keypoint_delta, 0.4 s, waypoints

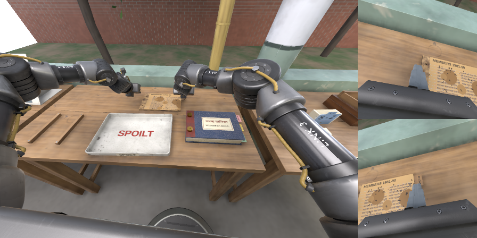R 30 421 632, 4 68 73, 100 0 -5, 0. L -266 417 646, 3 68 73, 100 0 -4, 0. Base. Head 6 46. Camera 501, 0 72 70, 100 0 0

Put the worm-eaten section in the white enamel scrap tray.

R501513500500499500500499500 L501516500500499499500499499 B500500500
